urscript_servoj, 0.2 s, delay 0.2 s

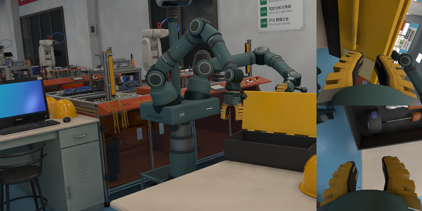R joints -39 55 -48 100 12 38 74, 574 -161 202, 4 -17 -98, 98 21 0, 46. L joints 53 62 55 91 6 46 -12, 612 165 258, 19 -92 -33, 8 -32 94, 24. Torso joints 147. Camera 1752 -1506 580, -78 61 -17, 62 78 -7
servoj([-0.6793, 0.9532, -0.8307, 1.7411, 0.2016, 0.6695, 1.2986]) # right
rq_move(119) # right
servoj([0.9324, 1.0781, 0.9683, 1.5893, 0.1107, 0.8056, -0.2130]) # left
rq_move(186) # left
set_torso([0.147])

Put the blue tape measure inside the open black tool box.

servoj([-0.6777, 0.9449, -0.8367, 1.7479, 0.1961, 0.6708, 1.2927]) # right
rq_move(123) # right
servoj([0.9334, 1.0762, 0.9690, 1.5927, 0.1111, 0.8034, -0.2127]) # left
rq_move(192) # left
